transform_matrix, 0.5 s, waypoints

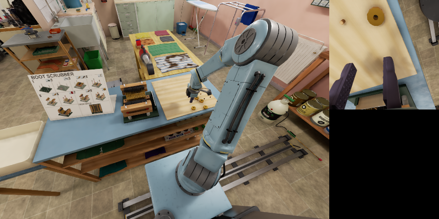R 442 -170 111, 1 3 -100, -97 25 0, 41. Base. Head -19 52. Camera 11 160 665, 59 -20 -78, -32 -95 0
matrix: -0.246 -0.969 0.010 0.442 -0.969 0.246 0.029 -0.170 -0.030 -0.003 -1.000 0.111; gripper: 0.041
base: 0.000 0.000 0.000
head: -0.328 0.901

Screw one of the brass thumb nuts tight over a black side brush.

matrix: -0.256 -0.967 0.000 0.421 -0.967 0.256 0.002 -0.202 -0.002 0.000 -1.000 0.066
